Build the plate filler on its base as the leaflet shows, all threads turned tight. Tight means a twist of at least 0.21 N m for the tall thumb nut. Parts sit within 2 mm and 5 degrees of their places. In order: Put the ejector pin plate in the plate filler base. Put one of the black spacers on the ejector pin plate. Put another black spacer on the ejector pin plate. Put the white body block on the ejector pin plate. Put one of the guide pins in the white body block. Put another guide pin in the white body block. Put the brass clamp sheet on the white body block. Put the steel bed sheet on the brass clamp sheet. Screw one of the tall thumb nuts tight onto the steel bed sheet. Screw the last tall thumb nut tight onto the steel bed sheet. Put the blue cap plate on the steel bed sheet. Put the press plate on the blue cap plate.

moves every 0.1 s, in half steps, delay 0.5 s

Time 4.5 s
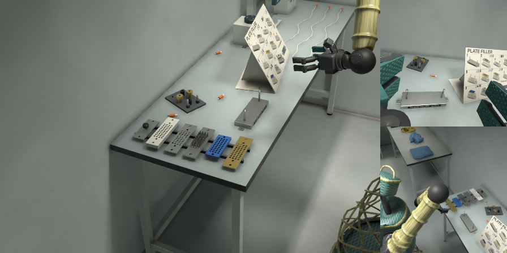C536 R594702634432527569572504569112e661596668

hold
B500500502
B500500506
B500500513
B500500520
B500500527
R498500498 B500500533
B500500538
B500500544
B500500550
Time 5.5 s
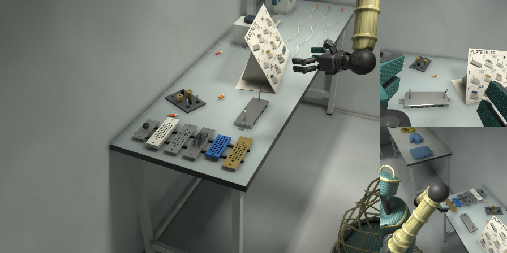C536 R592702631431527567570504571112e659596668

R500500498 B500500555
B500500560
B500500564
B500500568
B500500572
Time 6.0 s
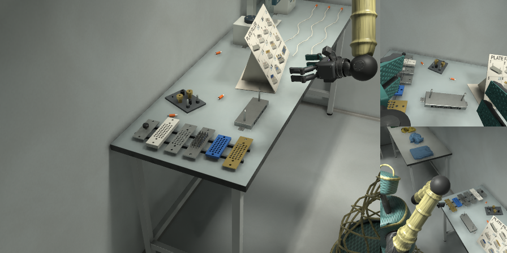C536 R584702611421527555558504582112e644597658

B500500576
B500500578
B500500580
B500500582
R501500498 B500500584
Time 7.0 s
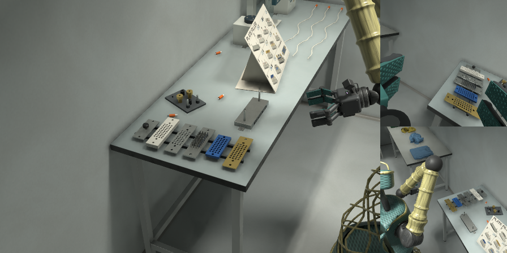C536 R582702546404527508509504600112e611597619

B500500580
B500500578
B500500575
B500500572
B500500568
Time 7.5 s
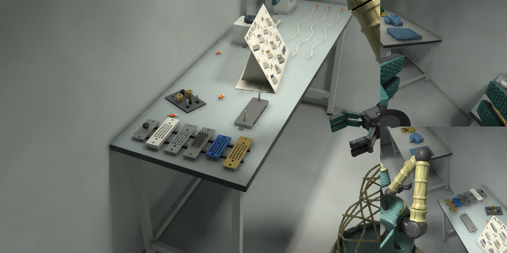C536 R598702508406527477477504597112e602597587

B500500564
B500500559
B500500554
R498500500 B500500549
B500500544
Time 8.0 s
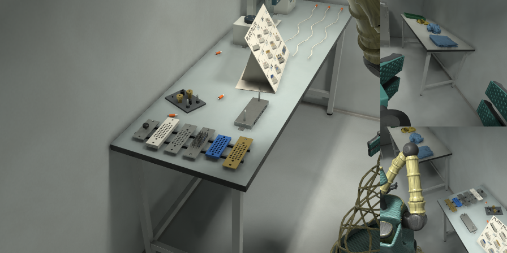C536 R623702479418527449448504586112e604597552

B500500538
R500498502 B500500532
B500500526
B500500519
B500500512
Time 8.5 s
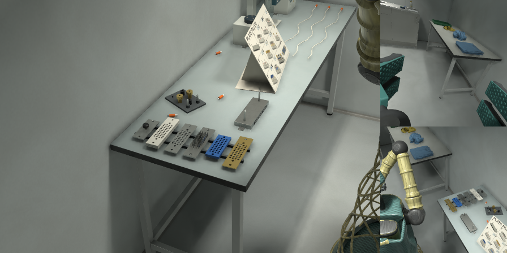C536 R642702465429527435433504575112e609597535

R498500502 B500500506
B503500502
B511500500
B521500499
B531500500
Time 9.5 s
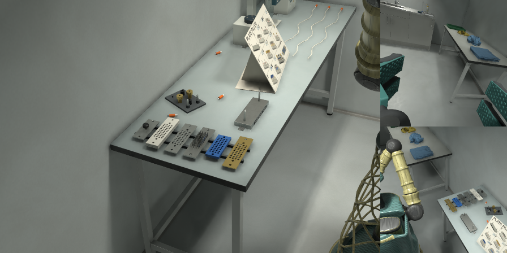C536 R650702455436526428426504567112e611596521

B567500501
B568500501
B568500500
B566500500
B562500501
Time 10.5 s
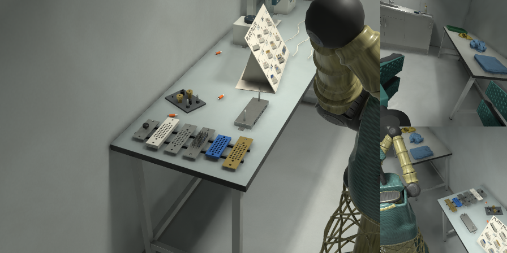C536 R606702406437527427425504567112e569596473

R504498502 B515500500
B506500499
B500500495
B499500488
B500500479
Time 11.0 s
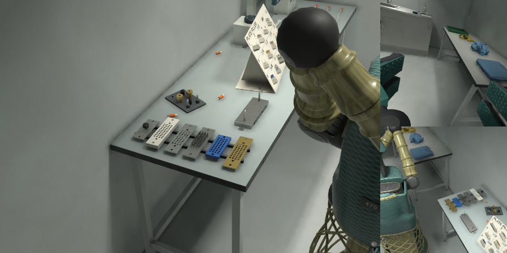C536 R591702388437527427425504566112e552596454

B500500471
B499500464
R500498502 B499500458
B500500451
R498500500 B500500445
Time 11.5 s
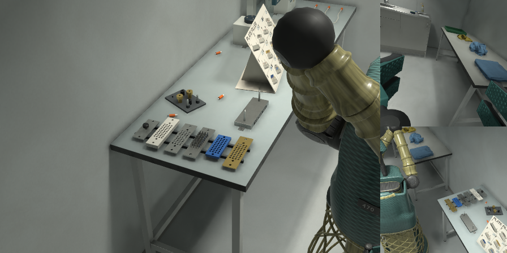C536 R587702388435526429427504568112e548596453

R498502500 B500500439
R500500502 B500500434
B500500430
B500500426
B500500422
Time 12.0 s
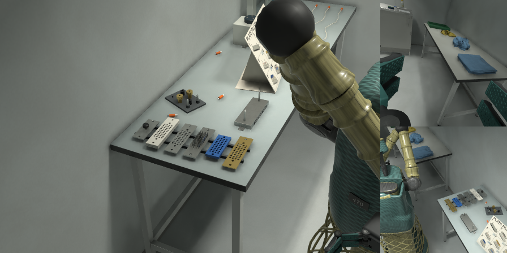C536 R567702399423527442440504580112e541596471

B500500420
B500500419
B500500417
R500500500 B500500417
B500500417
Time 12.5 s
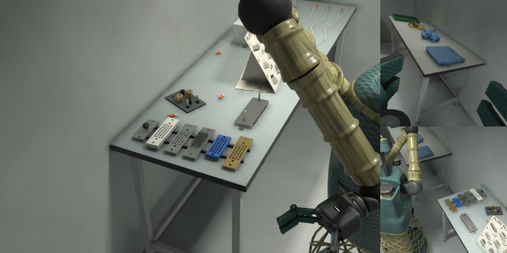C536 R544702420412527462461504592112e536596492

B500500419
B500500421
B500500424
B500500426
B500500431
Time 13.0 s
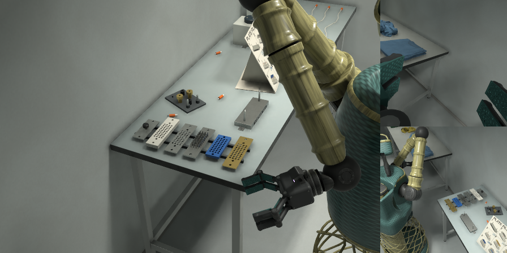C536 R523702453404527491492504600112e538596524

B500500436
B500500441
R501500498 B500500447
B500500453
B500500459
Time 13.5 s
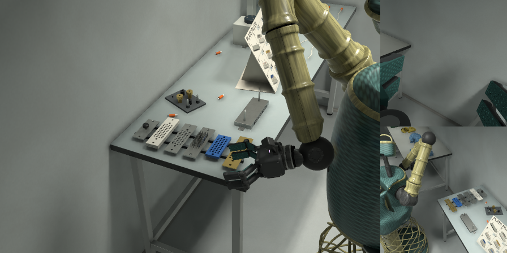C536 R514702489405527519521504598112e549596553

B500500467
B500500475
R499500497 B500500482
B500500489
hold
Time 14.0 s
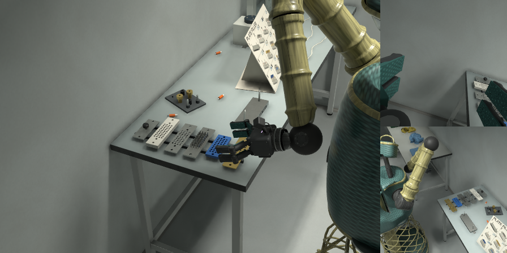C536 R514702515411527538540504591112e562596571

R501500498
hold
hold
hold
E496501
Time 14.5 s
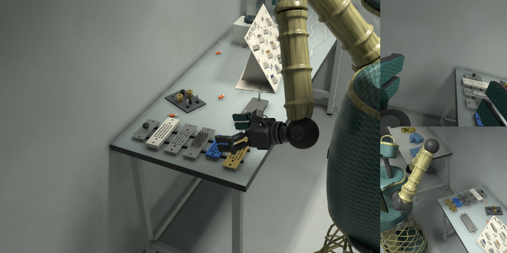C536 R515702524414527544547504588112e568597578

E478503
E449506
E416510
E386513
E364516
E353517
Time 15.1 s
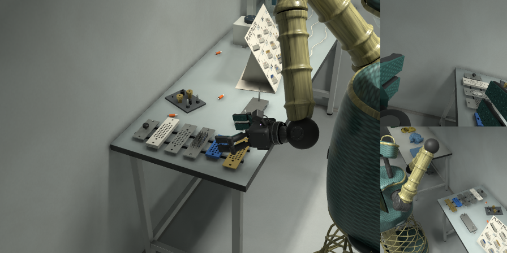C536 R515702524414527544547504588112e568597578

E352517
E363516
E385513
E416510
E451506
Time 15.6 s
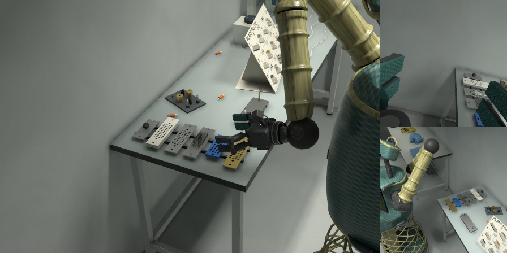C536 R515702524414527544547504588112e568597578

hold
hold
hold
hold
hold
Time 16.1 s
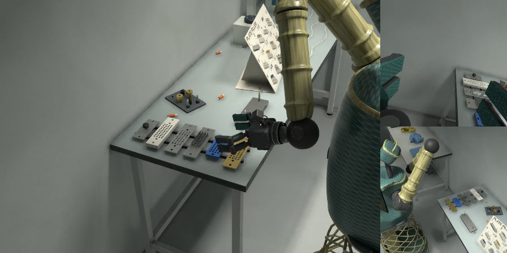C536 R515702524414527544547504588112e568597578

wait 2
R498500499
R495502493500496497500
R490502490500492497500
R486502486500490497500
R480502480499486494500
R477504474501482493500
R473502469501478493500
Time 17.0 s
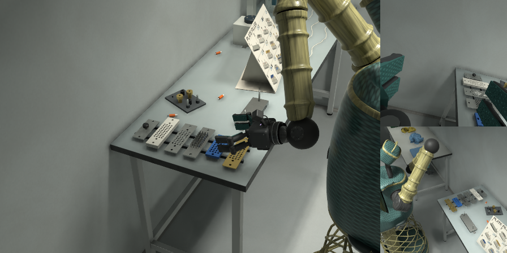C536 R515702524414527544547504588112e568597578

R470500464502476491500e494512533
R465498460503472492500e493516538
R465498457505466494500e494516541
R464494452507462495500e495518545
R464488449505460497500e496520548
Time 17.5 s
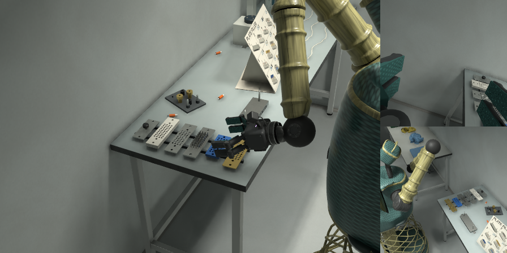C536 R511703519411531535537502593112e568598581

R464486449508456499500e498522552
R465482447513452503500e498524554
R468478447516450505500e497528556
R470472448518448509500e497530562
R474470452520446513500e498534564
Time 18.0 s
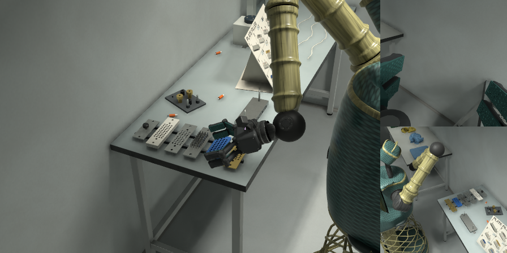C536 R501702508407536511510496599112e566601590

R478470460524444519500e499536566
R483472466526444523500e501540567
R488472473529444528500e501544567
R492476481531444532500e503546568
R495480491534444537500e504548569
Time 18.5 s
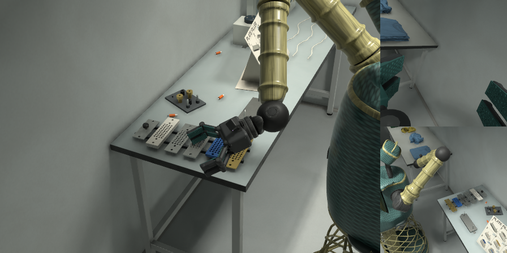C536 R492697493409534476468482593112e565608603

R499490502536444541500e504552569
R502498514538446542500e507554569
R503508525541448545500e510556569
R504518537541448548500
R504530547544450547500
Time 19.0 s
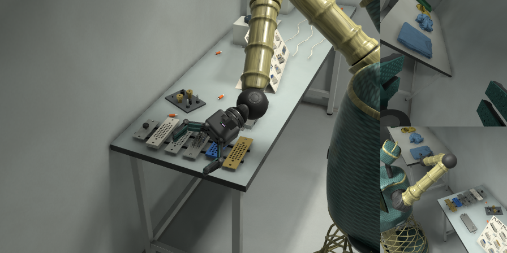C536 R488689485424527441437449558112e566617619

R501542560544452547500
R501554570547452547500
R498562580547454544500
R496568589548456543500
R497576597548456540500
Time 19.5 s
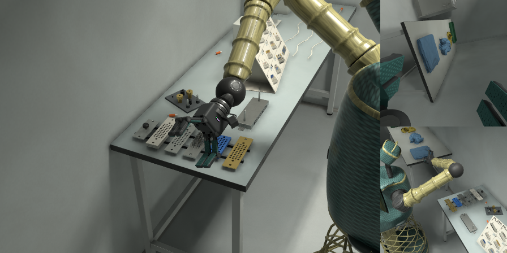C536 R488690490448529419451413501112e568630636

R497580604548456535500
R495584613548458533500e525544540
R495584620548460530500e526544538
R496584624547462524500e526542535
R498580626548462520500e523534529
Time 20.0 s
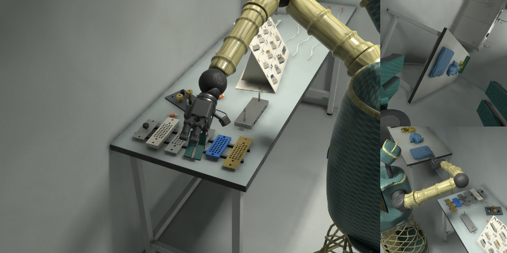C536 R488706510468548418502414449112e573644651

R501576628546464516500e525534527
R504572628544466512500e526536528
R505566626542470508500e523530523
R507560620540472504500e521526519
R509554614537474501500e519526518
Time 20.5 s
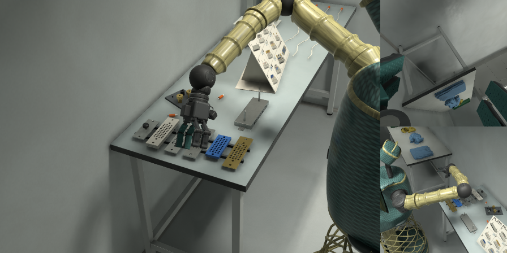C536 R487728542479573435549450428112e581658663

R512548608534476499500e518526516
R515540601531478496500e517520514
R515534591529480495500e517514511
R514530580525484494500e511516509
R513524568522486494500e511514509
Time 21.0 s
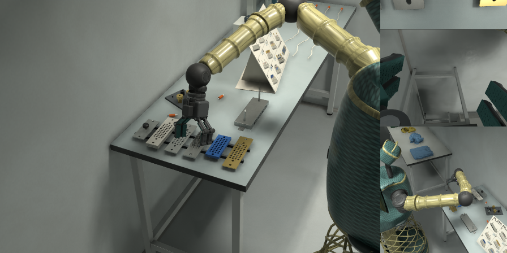C536 R489748577487592463575484435112e588668670

R513518558518488496500e511508506
R511514547514490496500e511508506
R508508535511494496500e505508504
R506506522508496496500e503504502
R504504511e502500501
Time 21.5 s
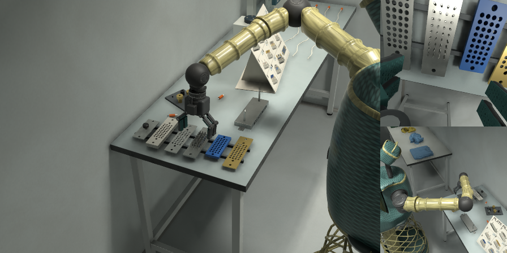C536 R493759604495599487586498450112e594674675

hold
hold
hold
hold
R497516498502500501460
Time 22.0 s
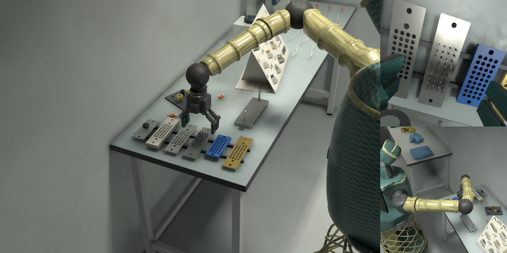C536 R495763616500600499590500457112e596677676

R492534497502500501460
R491542495502500501460e485522496
R492540497502502501476e485524496
R497538498e491518498
R498534499500500500500e491518498
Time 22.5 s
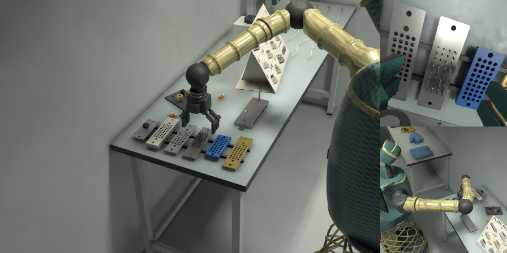C536 R495763617500600500590500457112e596677676

R500526500
R500518500
hold
hold
R500498500500500500482
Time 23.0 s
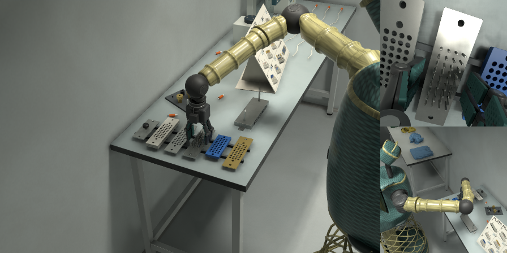C536 R494774616499600501590501456066e593681675

hold
hold
hold
hold
hold
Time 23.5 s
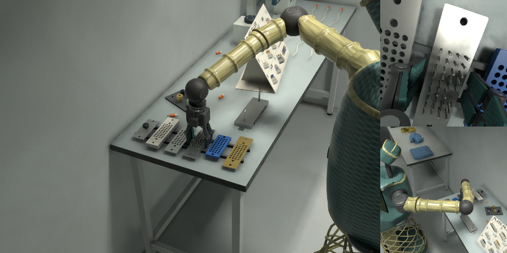C536 R494777616499600501590501457066e592683675

R501482498
R501462498
R503434502e515474504
R511414509e525470507
R528410522
R548420535
R565434551500502500500e585476528
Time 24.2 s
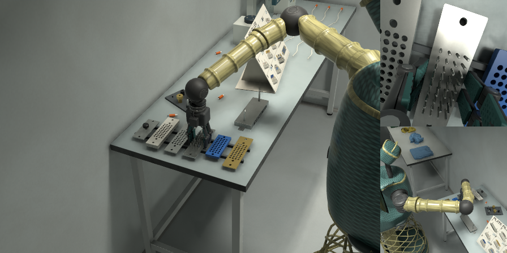C536 R494775616500600501590501457056e593681675

R574450558e593492530
R580464563e602496529
R582472564500502497500e604500526
R583478565500504497500e605506522
R583484565e608512518
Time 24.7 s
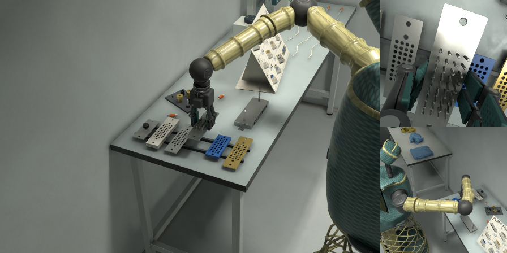C536 R500757621499600501590501457056e603674679

R585490567500502500500e607516513
R585494567e608520508
R585500567501502498500e608528506
R583506565e600526499
R576516559501502498500e594530497
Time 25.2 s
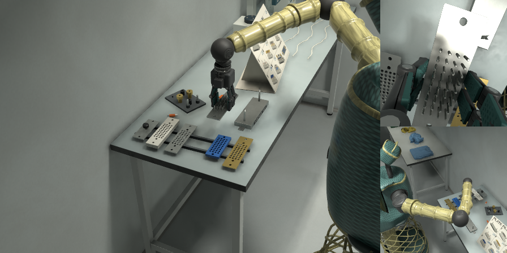C536 R521748638500600501589501455056e630673686

R564524551e578532495
R544532535e552522495
R523532516500502500500
R506524505
R502514501
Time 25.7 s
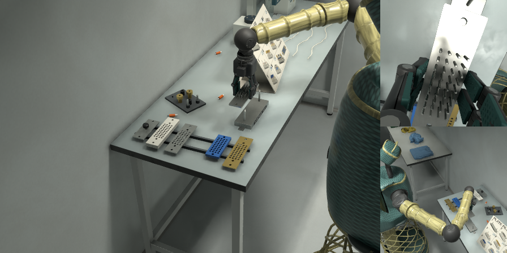C536 R544748657500600501588501453056e660680688

R501504498
hold
hold
hold
hold
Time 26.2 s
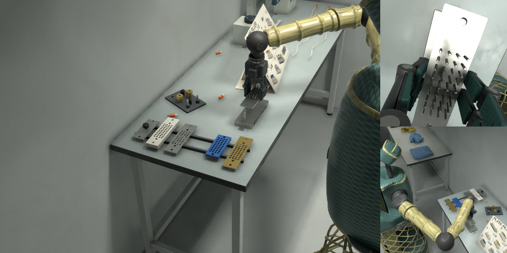C536 R555757665500600501588501452056e672685687

hold
hold
R500494497
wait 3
R498496499
R494496501
R492496504
R492498504
R490498503
R490496503
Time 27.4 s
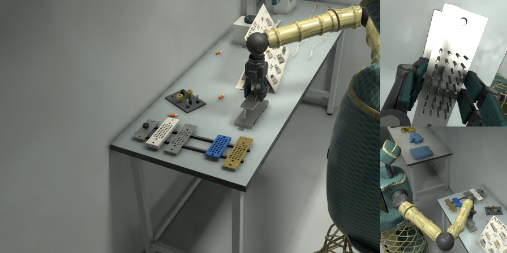C536 R555757665500600501588501452056e672685687

R493498502
R498504499
R501506498
R501502498
R501500498
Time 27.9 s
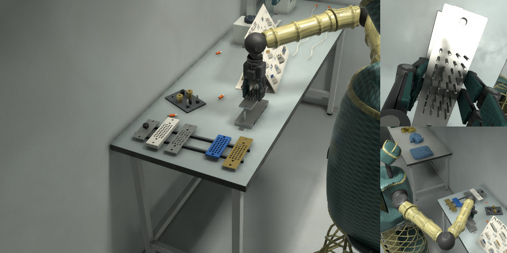C536 R553758666500600501588501452056e670685688

R500502497501500498500
R498502499
R498502499
R501502498
R501504498
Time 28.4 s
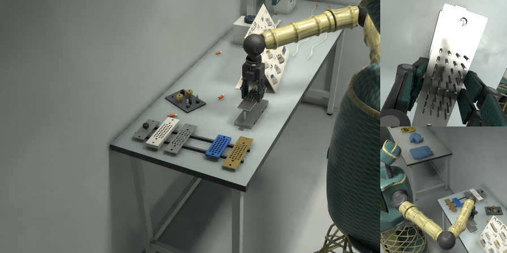C536 R552759667500600501588501452056e669685688

R501504498
R500504497
R500502497
hold
R500496500
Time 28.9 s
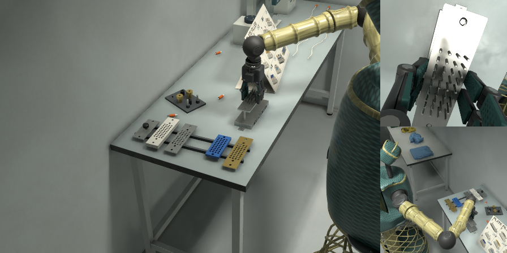C536 R552761666501600501588500452056e669685688

hold
R500496500
hold
R498496499500500500500
hold
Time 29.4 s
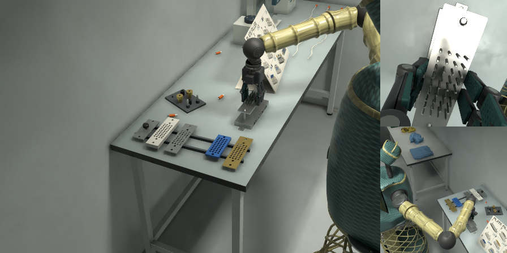C536 R552763667500600501588500452056e668686688

R501496496
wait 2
R503494500
R503498500
R501502498
R500506497
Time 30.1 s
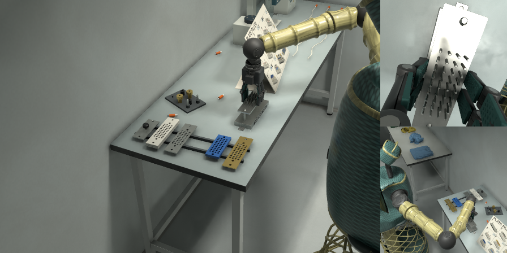C536 R552764666500600501588500452056e668686688

R500508497
R500508497
R500506497
R501506498
R500508500
